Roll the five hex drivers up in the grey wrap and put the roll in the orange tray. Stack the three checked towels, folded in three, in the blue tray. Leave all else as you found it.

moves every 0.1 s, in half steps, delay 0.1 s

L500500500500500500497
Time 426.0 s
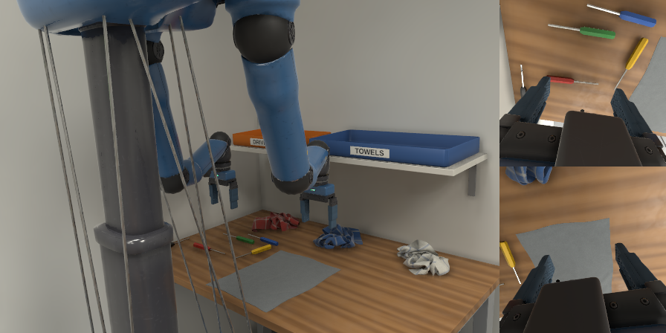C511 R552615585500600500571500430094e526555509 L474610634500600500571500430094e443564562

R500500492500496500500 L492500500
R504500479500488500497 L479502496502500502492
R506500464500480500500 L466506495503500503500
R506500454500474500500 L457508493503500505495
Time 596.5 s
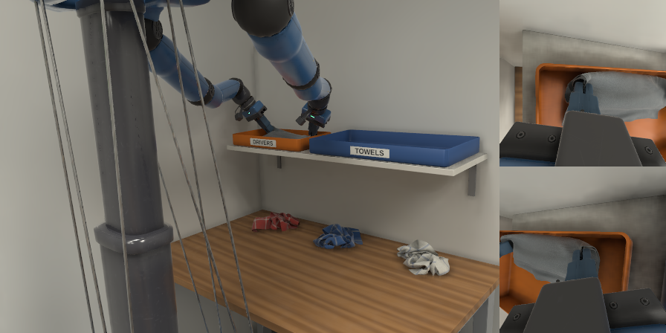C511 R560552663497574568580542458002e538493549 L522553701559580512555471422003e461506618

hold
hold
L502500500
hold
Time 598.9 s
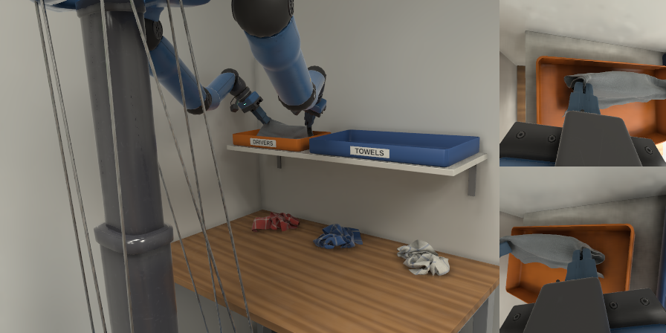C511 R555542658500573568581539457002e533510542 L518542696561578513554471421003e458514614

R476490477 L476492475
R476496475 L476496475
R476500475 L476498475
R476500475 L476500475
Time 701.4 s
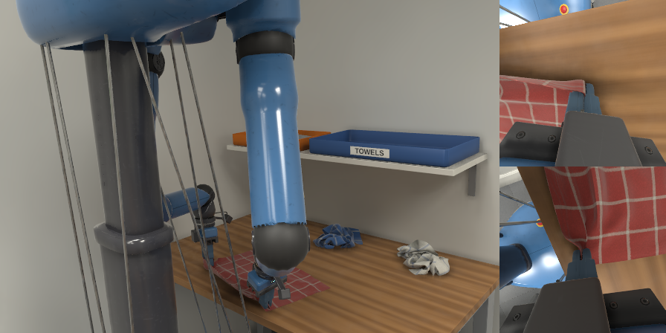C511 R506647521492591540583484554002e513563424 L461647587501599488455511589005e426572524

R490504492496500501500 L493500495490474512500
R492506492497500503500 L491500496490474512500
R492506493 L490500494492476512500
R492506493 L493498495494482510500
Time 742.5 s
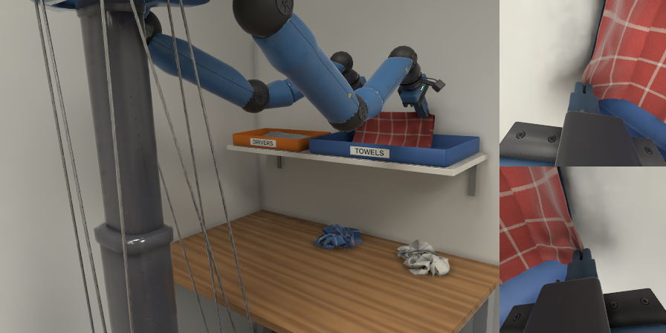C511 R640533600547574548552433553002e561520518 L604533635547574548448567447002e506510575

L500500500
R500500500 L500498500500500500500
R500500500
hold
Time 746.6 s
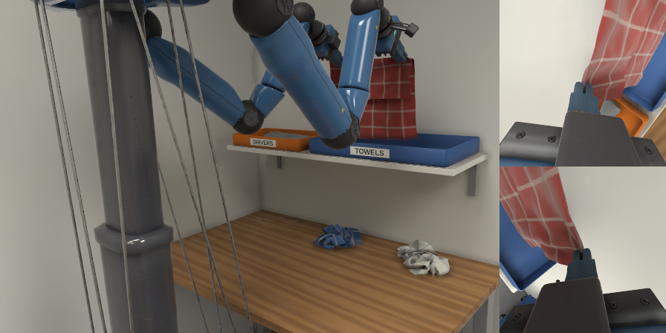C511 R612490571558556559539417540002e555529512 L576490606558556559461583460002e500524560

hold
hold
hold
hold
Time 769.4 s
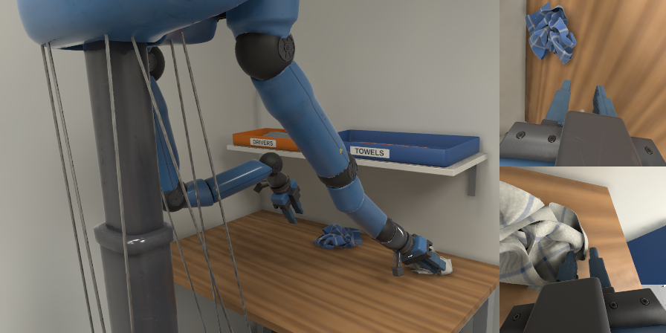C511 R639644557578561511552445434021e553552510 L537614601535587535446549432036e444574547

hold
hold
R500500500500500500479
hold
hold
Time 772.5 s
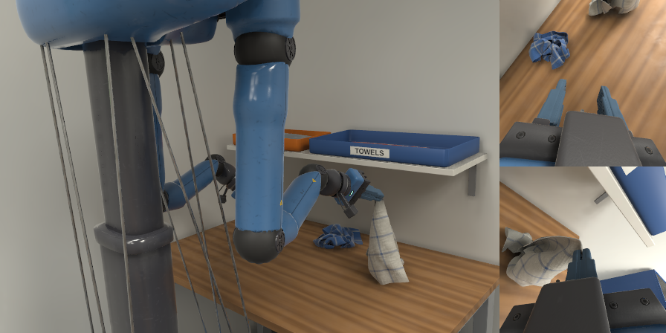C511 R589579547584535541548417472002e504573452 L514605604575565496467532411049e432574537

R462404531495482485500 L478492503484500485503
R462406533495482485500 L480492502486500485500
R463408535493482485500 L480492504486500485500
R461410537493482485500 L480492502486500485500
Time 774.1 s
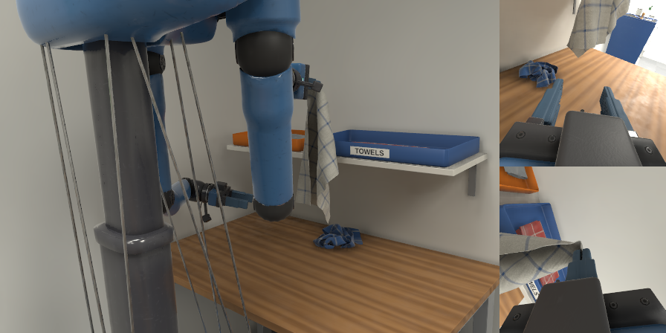C511 R552504581561514578510401510002e514568501 L498599606596517476475502403058e435574542

R497492503500498498500 L500498498
L500498498
L500500498500500500503
L500500500
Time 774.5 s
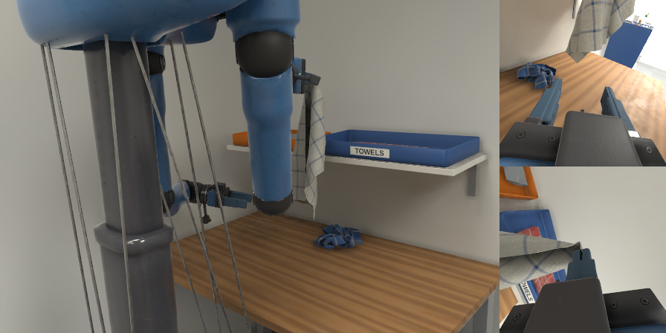C511 R550501583559514580508401511002e514566504 L498599606596514475475500403061e435574543

hold
hold
hold
hold
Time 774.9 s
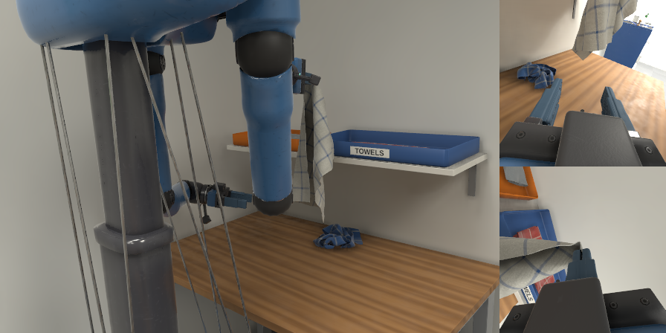C511 R550501583559514580508401511002e514566504 L498599606596514475475500403061e435574543

hold
hold
hold
hold
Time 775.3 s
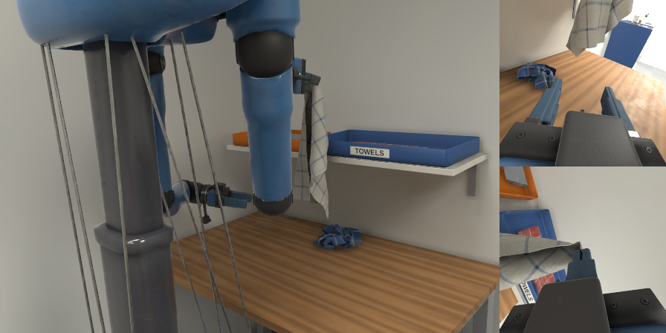C511 R550501583559514580508401511002e514566504 L498599606596514475475500403061e435574543

hold
hold
hold
hold
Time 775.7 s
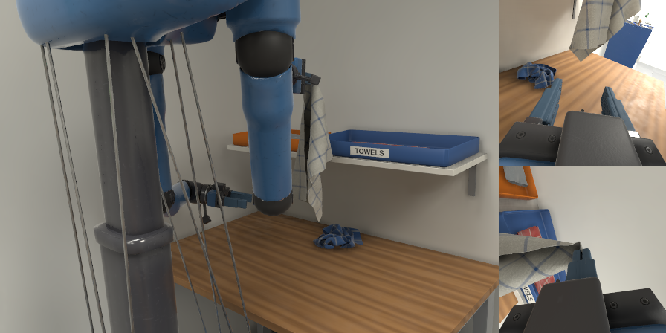C511 R550501583559514580508401511002e514566504 L498599606596514475475500403061e435574543

hold
hold
hold
hold
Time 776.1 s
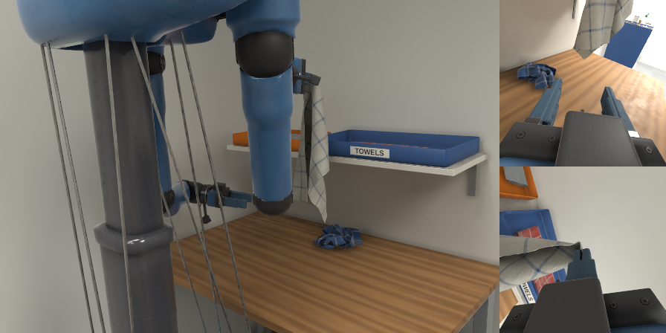C511 R550501583559514580508401511002e514566504 L498599606596514475475500403061e435574543

hold
hold
hold
hold
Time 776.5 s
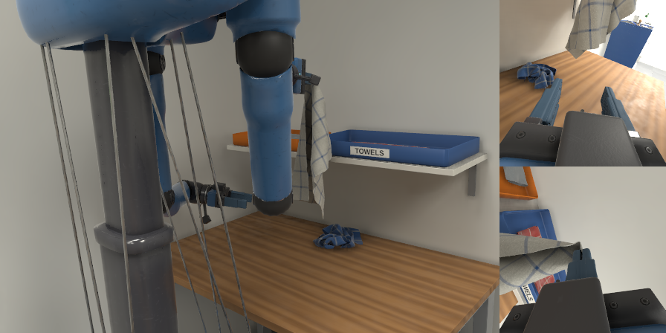C511 R550501583559514580508401511002e514566504 L498599606596514475475500403061e435574543

hold
hold
hold
hold
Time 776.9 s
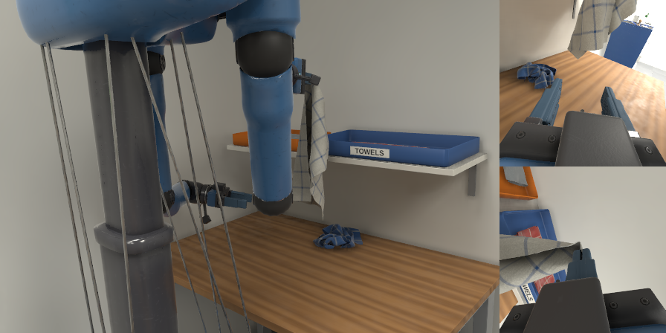C511 R550501583559514580508401511002e514566504 L498599606596514475475500403061e435574543

hold
hold
hold
hold
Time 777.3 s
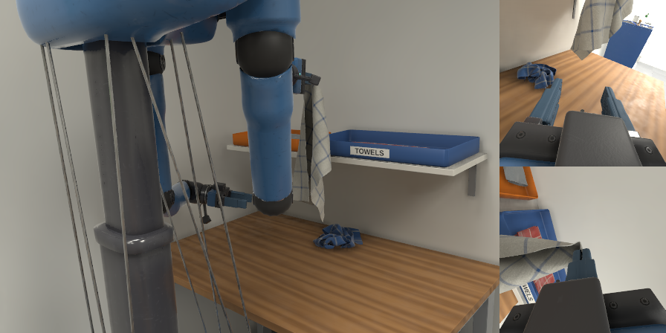C511 R550501583559514580508401511002e514566504 L498599606596514475475500403061e435574543

hold
hold
hold
hold
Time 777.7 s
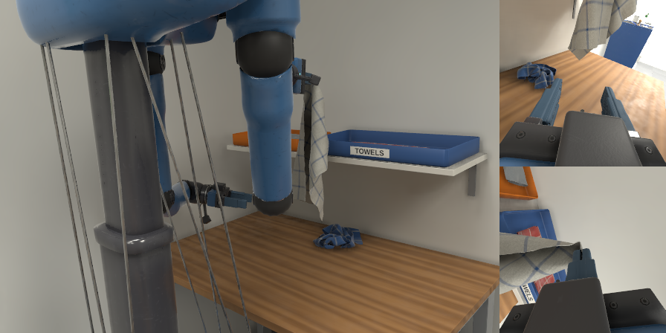C511 R550501583559514580508401511002e514566504 L498599606596514475475500403061e435574543

hold
hold
hold
hold
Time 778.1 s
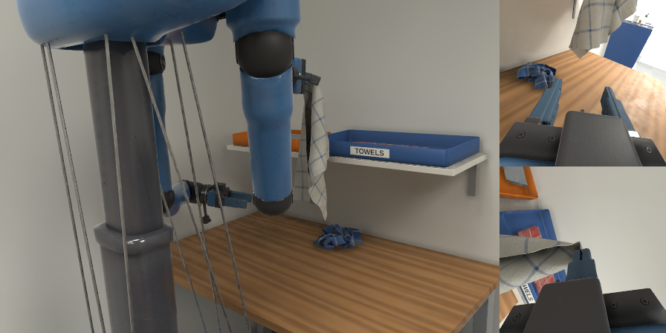C511 R550501583559514580508401511002e514566504 L498599606596514475475500403061e435574543

hold
hold
hold
hold
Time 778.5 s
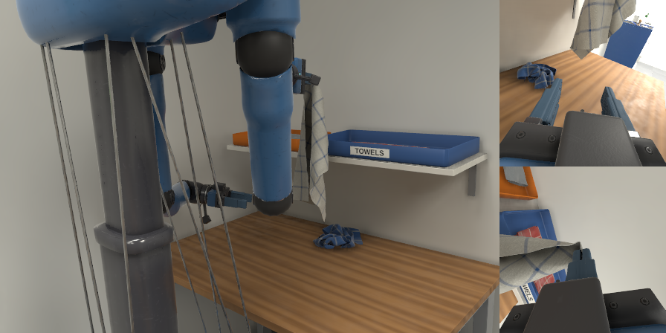C511 R550501583559514580508401511002e514566504 L498599606596514475475500403061e435574543

hold
hold
hold
hold
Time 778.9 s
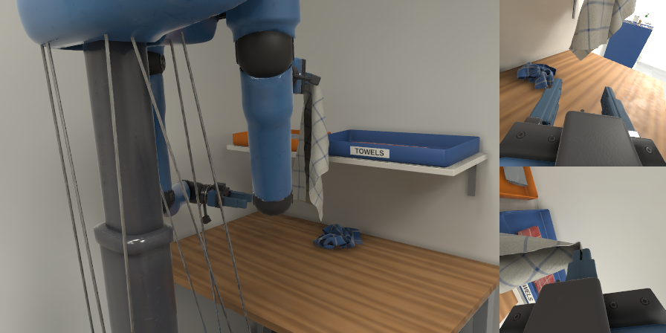C511 R550501583559514580508401511002e514566504 L498599606596514475475500403061e435574543

hold
hold
hold
hold
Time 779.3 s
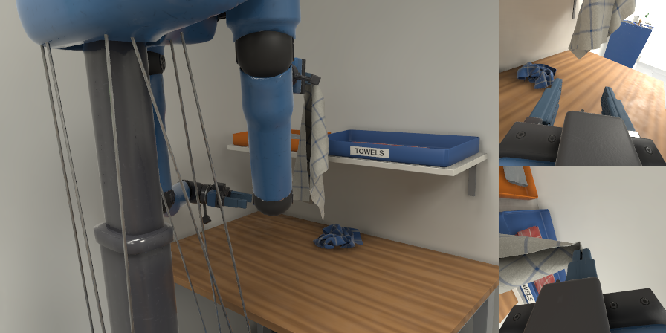C511 R550501583559514580508401511002e514566504 L498599606596514475475500403061e435574543

hold
hold
hold
R502500498500506500500 L507498496
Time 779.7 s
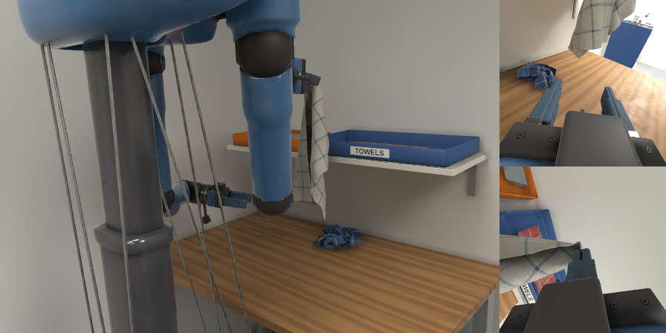C511 R550501583559514580508401511002e514566504 L498599606596514475475500403061e435574543

R503500495500512500500 L516496490500498498497
R504498491502518498500 L523496485499496496500
R506498489502524498500 L529494481499496496500
R506500489500526500500 L528494479499496496500
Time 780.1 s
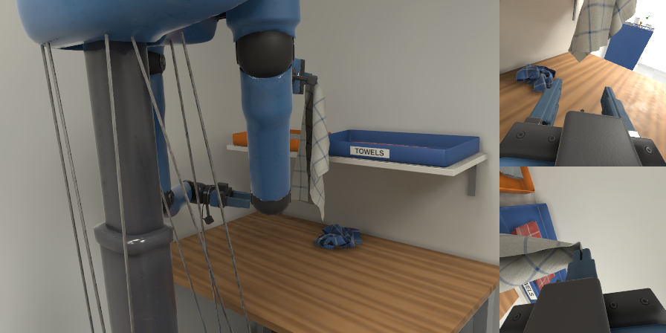C511 R551501582565513575508401510002e512566505 L501598604596513477476500403061e434574540

R506498490500526500500 L528494478499494496500
R506500490500526498500 L528496478499494496500
R506500490500526498500 L528496478500496498500
R506498490500524500500 L526496478499496496500
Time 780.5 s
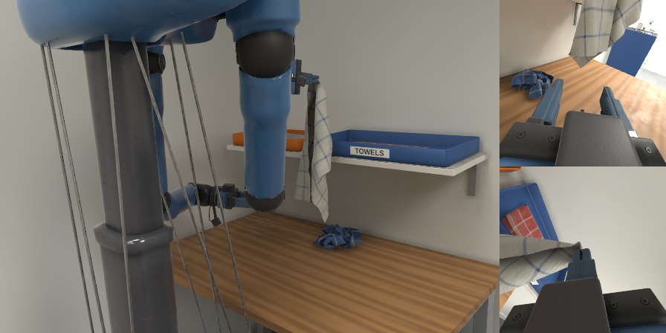C511 R552501580579512560510401508002e509565507 L507597599598510480480500402058e433574535

R506500490500524500500 L526496478499494496500
R504500491502524500500 L526496478499492496497
R504500491502526498500 L525496476499492496500
R506500490500526498500 L523496476501488496500
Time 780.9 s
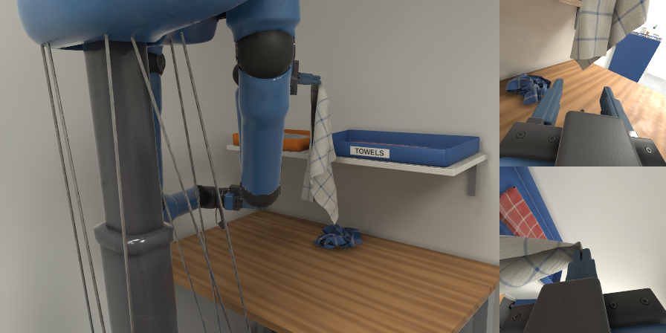C511 R553501578589512544511401505002e506563511 L513596595599507485485500401058e430573530

R507498492500524500500 L522496477501486496500
R505498493500524500500 L521496475499484496500
R504500491500526500500 L521496475499484496497
R504500491500526498500 L519498473501486496500
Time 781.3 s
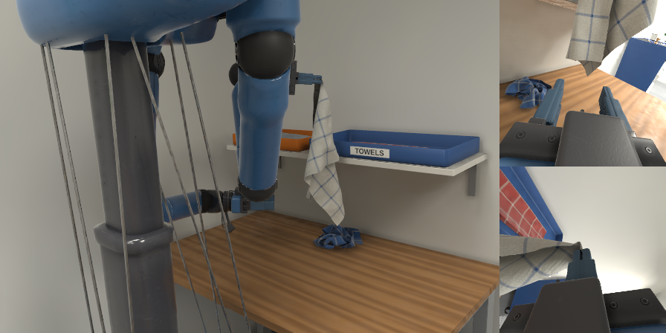C511 R555501576596511526511401503002e505560515 L519595589600504495495500400055e425572523

R504500491500524498500 L516498472501486496500
R505500493502524500500 L516498472500484498500
R505500493502524500500 L516498472500484498500
R503498493500520500500 L511498477501488496500
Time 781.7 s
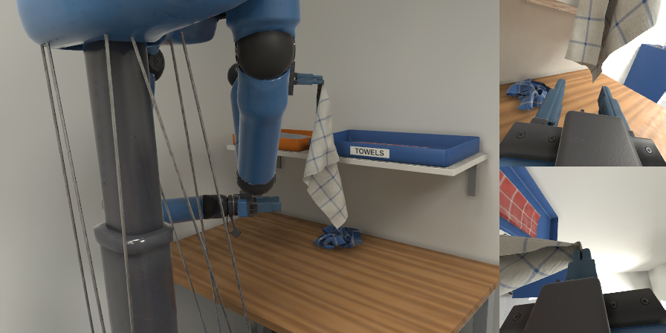C511 R556501574599510507510401501002e504557520 L523595583600502506506500400052e417569520

R501498496500514500500 L506500482500492498497
L504500491500496500497
L502498498500498500497
L500500500500500500497
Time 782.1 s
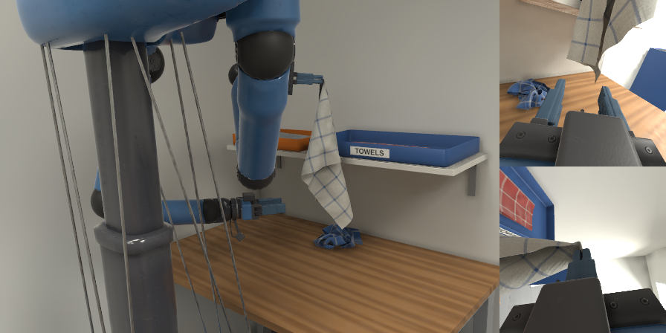C511 R556501573599510496510401499002e504555523 L525595579599500513513500401052e411568520

hold
hold
R500500500
hold
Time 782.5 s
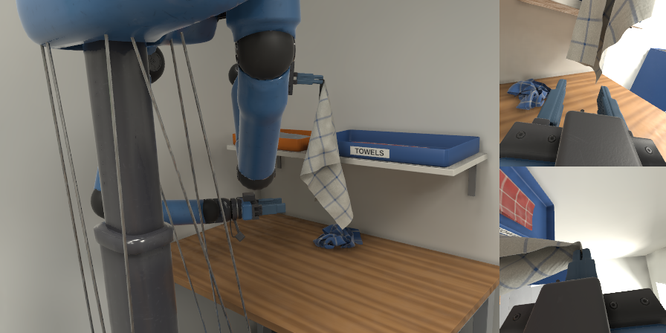C511 R556501573599510496510401499002e504555523 L525595579599501513513500401049e411568520

hold
hold
hold
hold
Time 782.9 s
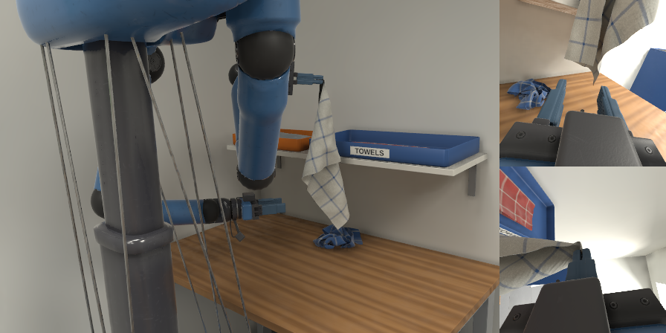C511 R556501573599510496510401499002e504555523 L525595579599501513513500401049e411568520

hold
hold
hold
hold
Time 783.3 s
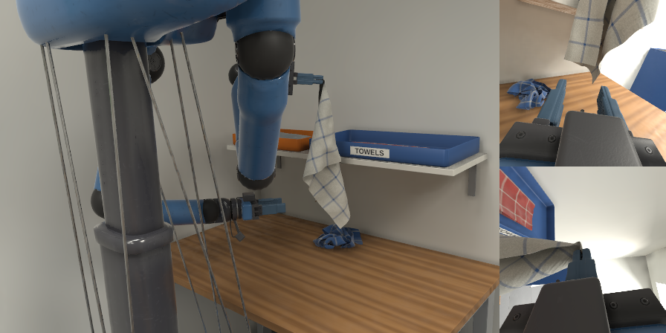C511 R556501573599510496510401499002e504555523 L525595579599500513513500401049e411568520

hold
hold
hold
hold
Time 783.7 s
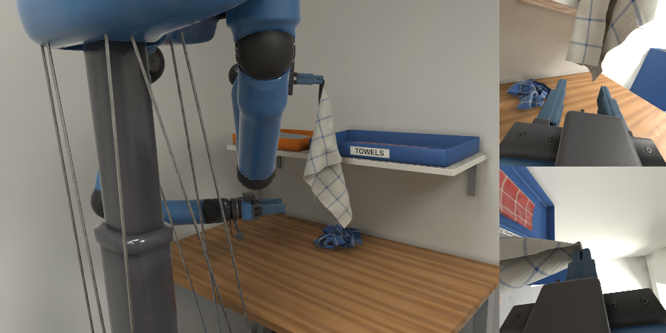C511 R556501573599510496510401499002e504555523 L525595579599500513513500401049e411568520

L503498497499498504500
L509494494498496511500
L513492493498494517500
L517492492496492519500
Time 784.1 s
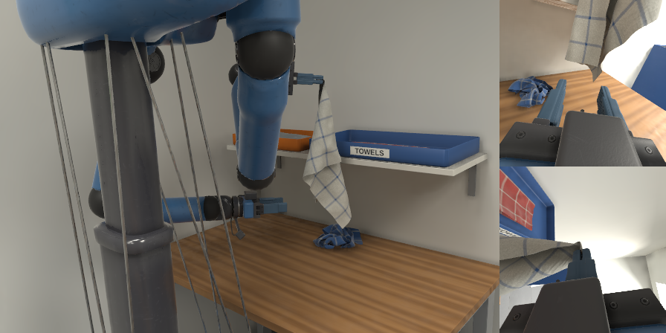C511 R556501573599510496510401499002e504555523 L526594578598508516516500401049e408568521

L517492492496492517500
L515492493497492515500
L515494495497494515500
L515494495497492513500
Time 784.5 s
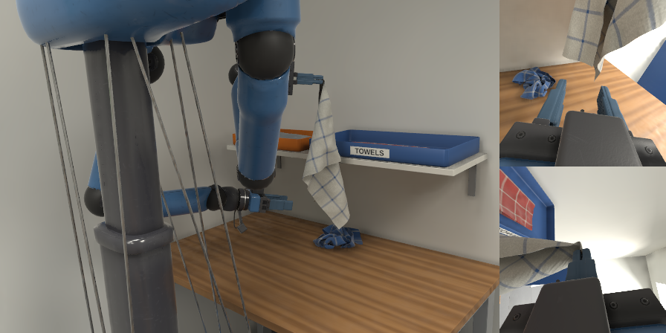C511 R556501573599510496510401499002e504555523 L529593577596519521521500402049e405567525

L513494495498490509500
L513492495497490507500
L513494495497490507497
L515494495497488507500
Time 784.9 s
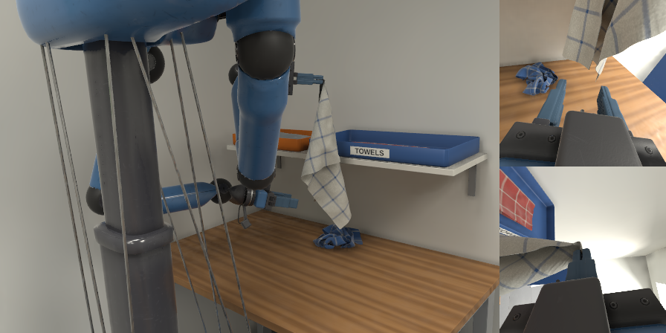C511 R556501573599510496510401499002e504555523 L533591575593526527528500404049e404568530

L517494494497488507500
L518494496497486507500
L523492495497482507500
L529488492497480507500
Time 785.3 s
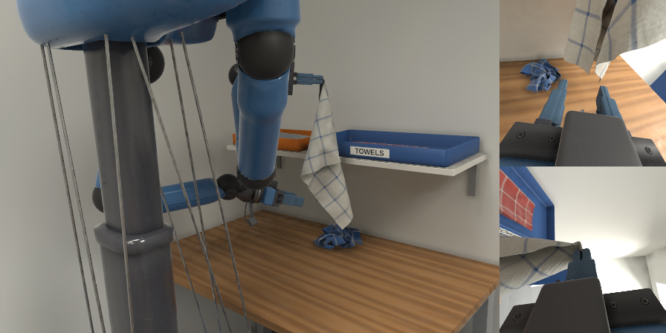C511 R556501573599510496510401499002e504555523 L537590574588532535537500407046e406569535

L527488492497484507500
L519492494497488505500
L510496498498492502500
L502498500500498500497
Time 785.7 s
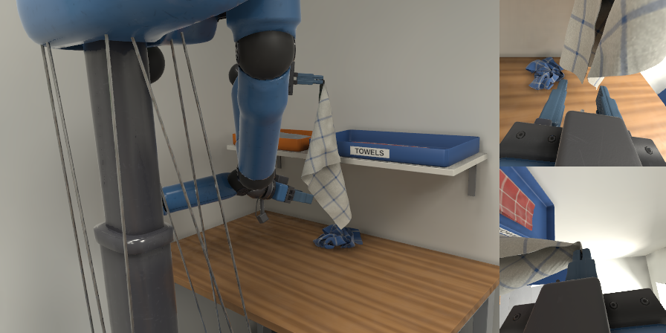C511 R556501573599510496510401499002e504555523 L542588572582536544547500412046e414572541

L498500500500500500497
L498500500500500500497
L500500500500500500497
hold
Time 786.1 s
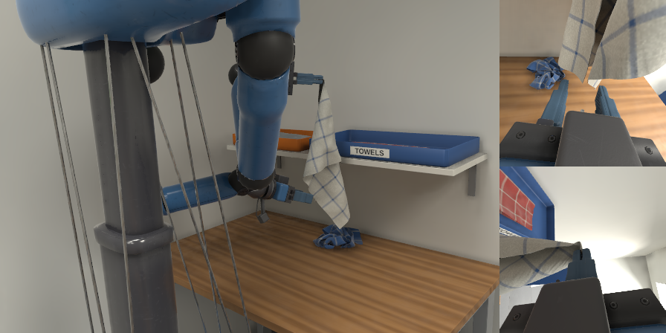C511 R556501573599510496510401499002e504555523 L542588573582536545548500412043e414572541

hold
hold
L500498498
hold
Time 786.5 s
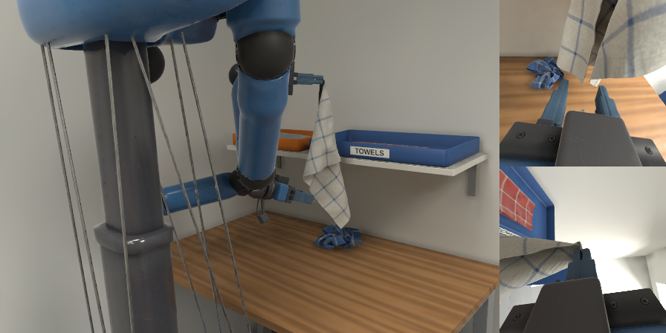C511 R556501573599510496510401499002e504555523 L542588573582536545548500412043e414572541

hold
L500500500
hold
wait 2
L505504505500498500497
